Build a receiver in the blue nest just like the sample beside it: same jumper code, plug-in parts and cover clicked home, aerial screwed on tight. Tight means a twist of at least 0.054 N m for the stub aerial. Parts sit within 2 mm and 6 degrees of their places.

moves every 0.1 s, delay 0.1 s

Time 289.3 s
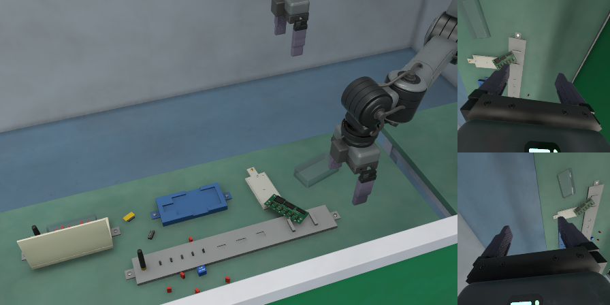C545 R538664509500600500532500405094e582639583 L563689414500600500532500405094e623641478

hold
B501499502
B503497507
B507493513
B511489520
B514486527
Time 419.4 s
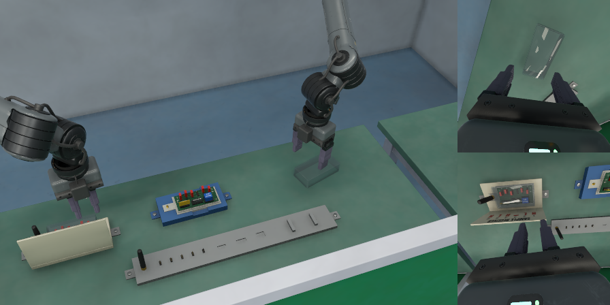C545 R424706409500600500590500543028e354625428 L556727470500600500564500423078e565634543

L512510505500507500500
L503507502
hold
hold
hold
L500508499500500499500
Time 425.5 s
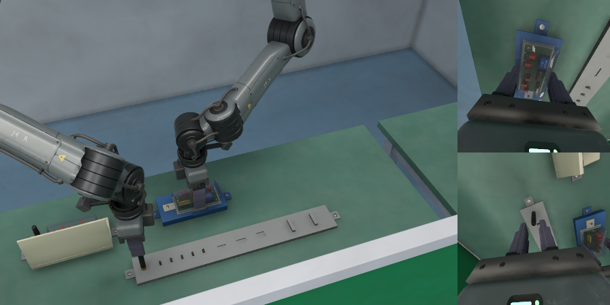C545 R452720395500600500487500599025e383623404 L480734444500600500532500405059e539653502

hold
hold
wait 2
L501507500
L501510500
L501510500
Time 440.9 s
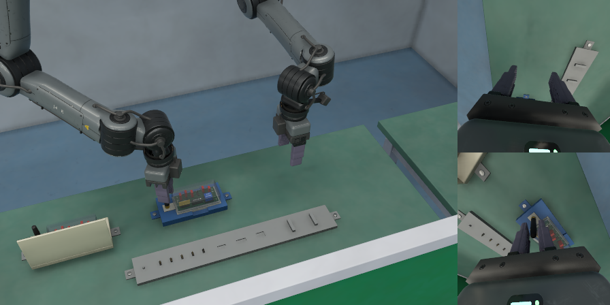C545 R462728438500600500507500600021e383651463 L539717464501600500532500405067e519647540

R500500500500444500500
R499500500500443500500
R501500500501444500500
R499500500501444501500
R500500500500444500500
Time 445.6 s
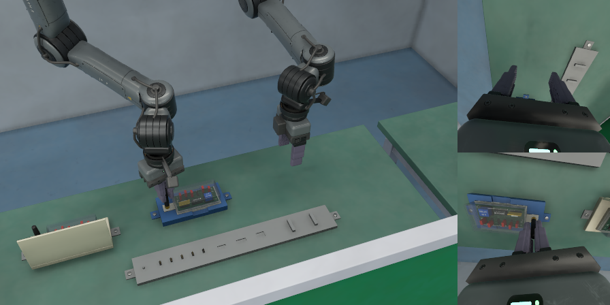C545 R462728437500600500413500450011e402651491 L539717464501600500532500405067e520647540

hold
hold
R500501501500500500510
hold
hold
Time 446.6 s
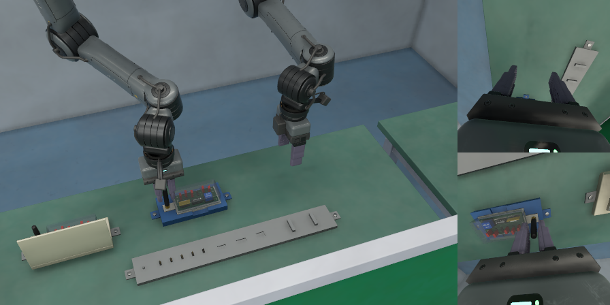C545 R462728438500600500405500468021e409649495 L539717464500600500532500405067e520647540

R500499499499454500500
R499499498500445500500
R500500500501443500500e472502485
R501500500500443499500
R500500500500443499500
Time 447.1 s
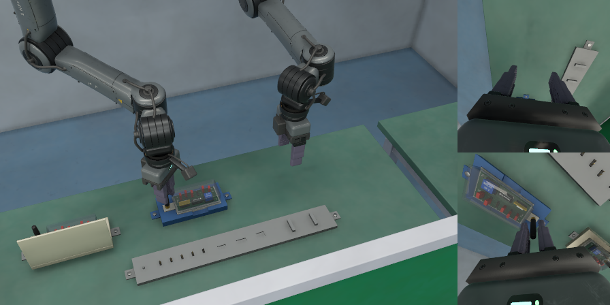C545 R462728437499600500467500406021e395651486 L540717464500600500532500405067e520647540

R501499500501444500500
R501499499500444500500
R501500499500443499500
R500500501501443499500
R500500501501444500500
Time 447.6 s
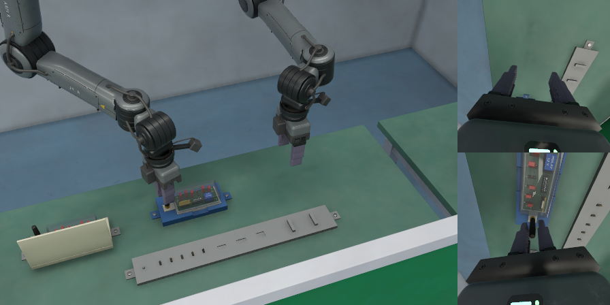C545 R462728437500600500569500428021e386651480 L539717464500600500532500405067e520647540

R501500500500444500500
R501500500500443500500
R500500500501444500500
R500500501501444500500e498501487
R501500501500443500500
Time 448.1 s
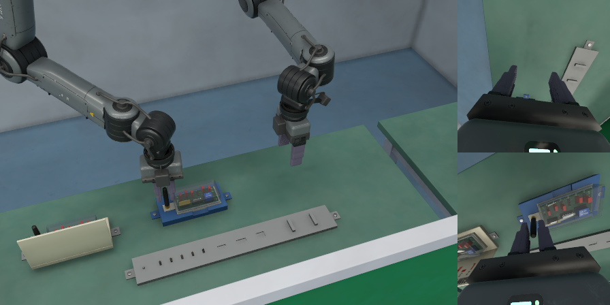C545 R462728438500600500596500527021e383651475 L539717464500600500532500405067e520647540

R500500499500443500500
R500500501501443500500
R500500501501444500500
R500500501501444500500
R500500500500444500500
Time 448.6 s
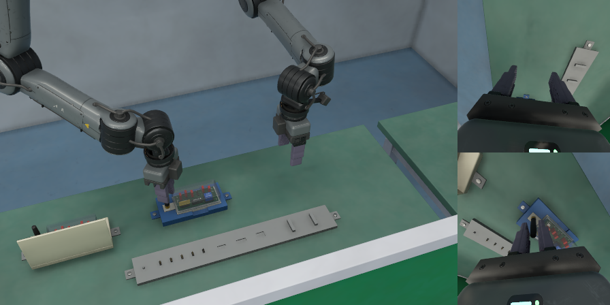C545 R462728438500600500520500598021e383651465 L539717464500600500532500405067e520647540

R500500500500444500500
R499500500500443500500e504495461
R500500500501444500500
R499500499500444501500
R500500500500444500500
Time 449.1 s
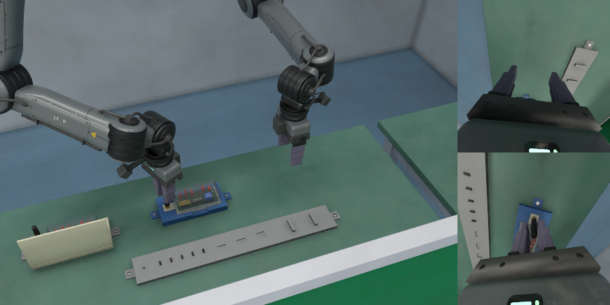C545 R462728438500600500430500571021e384649445 L539717464501600500532500405067e520647540

R500501500501443500500
R500500500501443500500
R500500500500444500500
R500500500500448500488
R500500500500467500500
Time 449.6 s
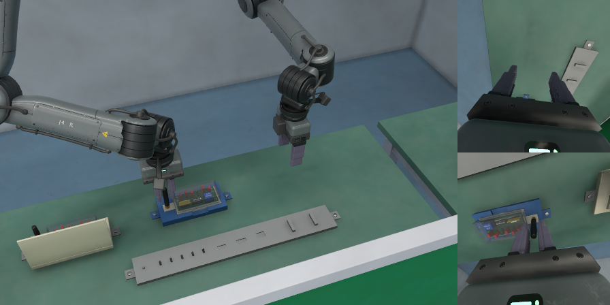C545 R462728438500600500408500461021e388642426 L539717464501600500532500405067e520647540

hold
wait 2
R500500500500500500500
R500500500500500500497
R500500500500500500497
R500500500500500500497
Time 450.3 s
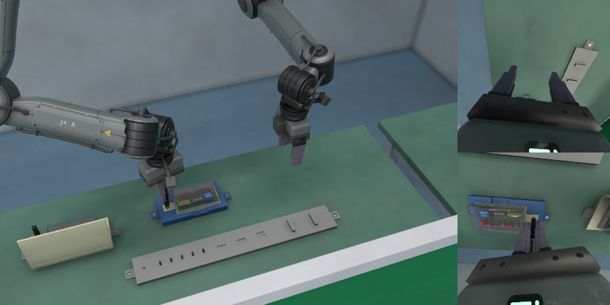C545 R462728438500600500417500444011e389640422 L539717464500600500532500405067e520647540

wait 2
R500500500500524500500
R500500500500549500500
R500500501500557500500
R500500501500557500500
R501501501500557500500e494513536
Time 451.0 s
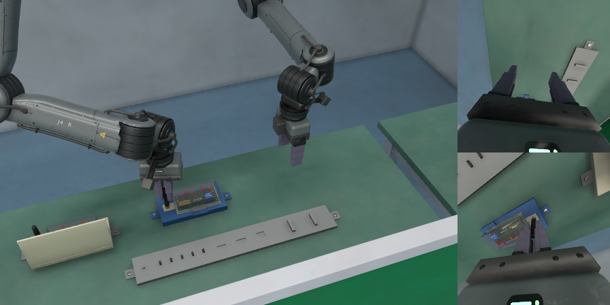C545 R462728438500600500401500510011e387644430 L539717464500600500532500405067e520647540

R501501501500557500500
R501501501500557500500
R501501500500557499500
R501501500500557499500
R501501501500556500500
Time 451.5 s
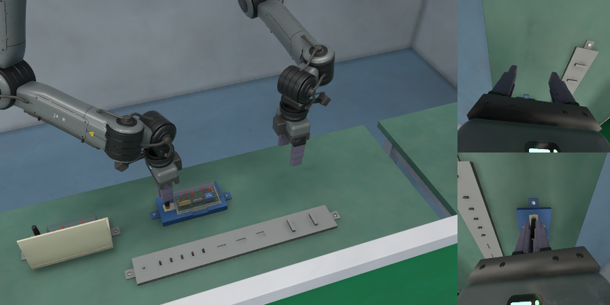C545 R462728438500600500463500593011e384650451 L539717464500600500532500405067e520647540

R501501501500556500500
R501501500500557499500
R501501500500557499500
R501501500500557500500
R501501500500557500500
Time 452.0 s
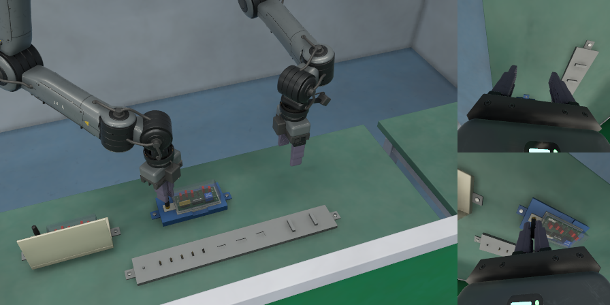C545 R462728438500600500565500576011e383651468 L539717464500600500532500405067e520647540

R501501499500557499500
R501501499500557499500
R501501499500557500500
R501501499500557500500
R500501499500557500500
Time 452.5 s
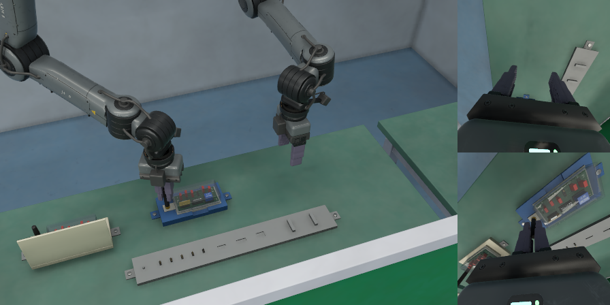C545 R462728438500600500597500477011e384651477 L540717464500600500532500405067e520647540

R500501499499557500500
R500501499499557500500e507501507
R500501499500556500500
R500501499500557500500
R500501500500557500500
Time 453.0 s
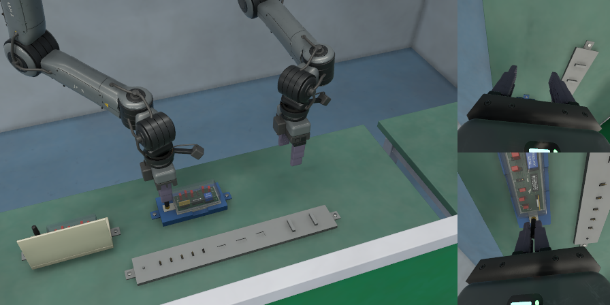C545 R462728438500600500525501403011e388651482 L540717464501600500532500405067e520647540

R501501500499557500500e517500511
R501501500499557500500
R501501499499558500500
R502501499500558500500e531499516
R501500499500553501500
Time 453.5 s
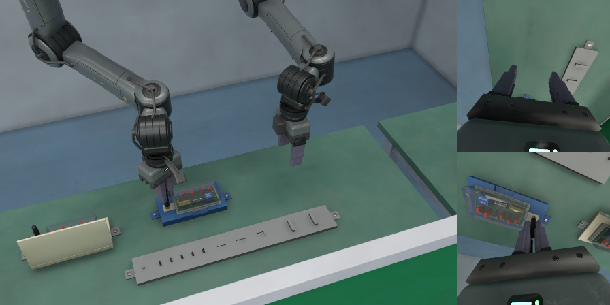C545 R461728438500600500425500434012e399651491 L539717464500600500532500405067e520647540

R500500500500532501500
R501500499499512500500
R500500499499502500500
hold
R500500499500502500500
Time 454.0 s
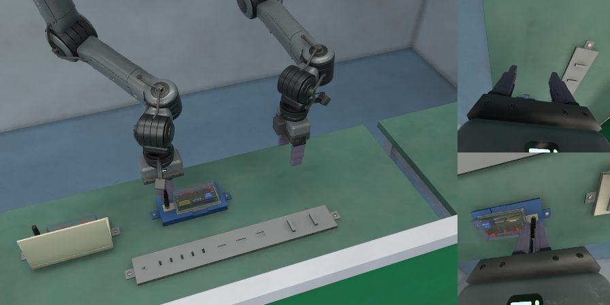C545 R461728438500600500405500468011e408650495 L539717464501600500532500405067e519647540

R501500499500514500500
R500500499500525500500e515495508
R500500500500519500500
R500500500500507500500
hold
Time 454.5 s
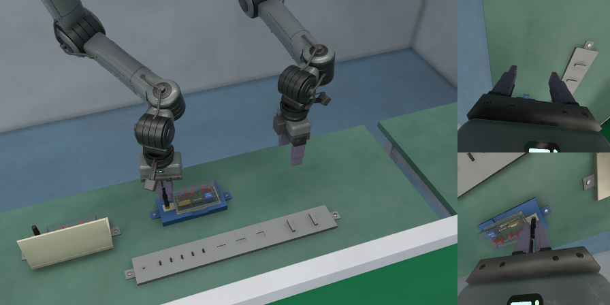C545 R462728438500600500400500493011e412648498 L540717464500600500532500405067e520647540

hold
R500500500500500500514
hold
hold
hold
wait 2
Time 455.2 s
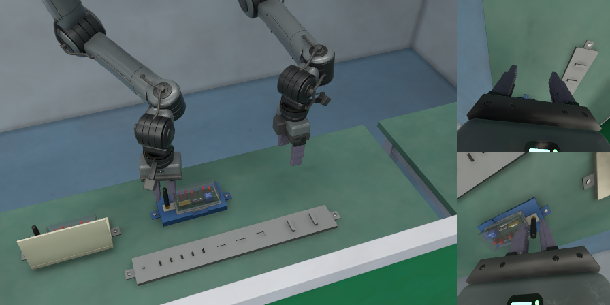C545 R462728438500600500400500493025e413648498 L539717464500600500532500405067e520647540

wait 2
R500493500
R500486500e497504493
R501482499e495506487
R504481498499500499500e474511463
R503482498e451514436
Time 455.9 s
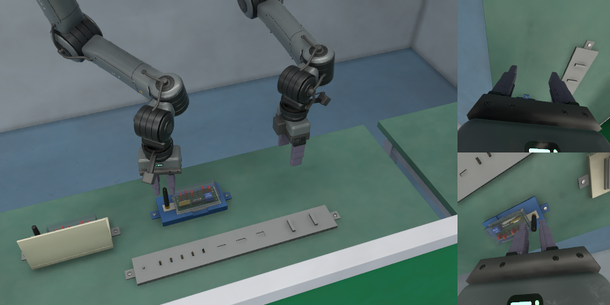C545 R462723438500600500400500493025e411650495 L539717464500600500532500405067e520647540

R496485499501500501535e450509429 L499500499
R495488497502499501500e468502446
R501488492501495500500e486499464
R505488481501488500500e495499468
R504489470501481500500e498499479
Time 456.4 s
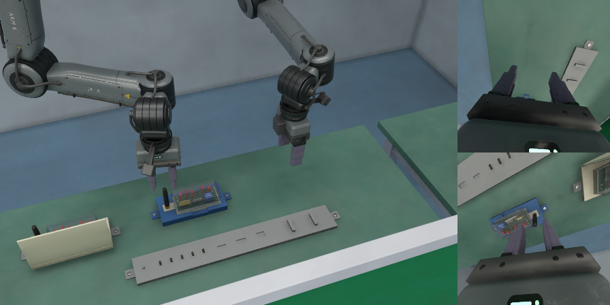C545 R462714435500600500401500487044e392653465 L540717464501600500532500405067e520647540

R499490472500477500500e496499494
R493490485500475500500e490498500
R486491505500475500500e479495503
R480492520500475500500e469493506
R478493529500474500500e466491508
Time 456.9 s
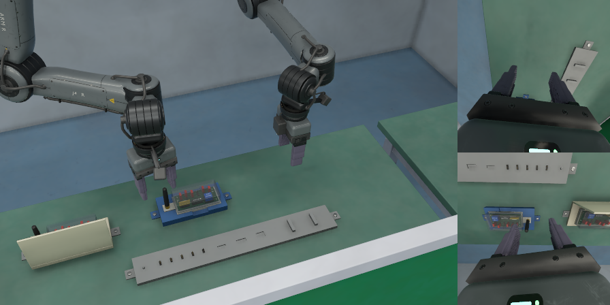C545 R459709428500600500416500445060e387652460 L540717464501600500532500405067e519647540

R480494530500476500500e469490508
R486496522500482500500
R492497512500488500500
R496498505500494500500
R499500501500498500500
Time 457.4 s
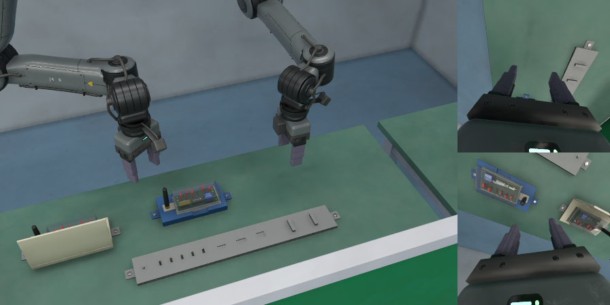C545 R451706439500600500440500420060e373648463 L539717464500600500532500405067e519647540

R500500500
hold
hold
hold
hold
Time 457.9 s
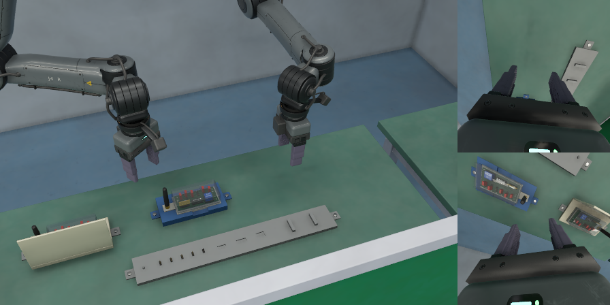C545 R451706439500600500441500419060e372647463 L539717464500600500532500405067e519647540

hold
hold
hold
hold
hold
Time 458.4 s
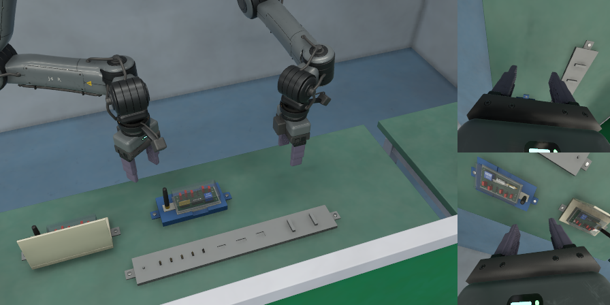C545 R451706439500600500441500419060e372647463 L540717464500600500532500405067e519647540

done
